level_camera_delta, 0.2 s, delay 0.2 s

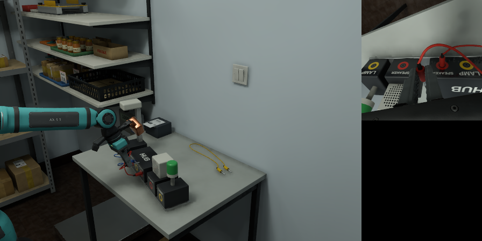R -231 683 1193, 37 93 0, -53 21 83, 13. Base. Camera 816, -1 38 92, 100 2 0

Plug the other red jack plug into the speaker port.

R520562444469506478487
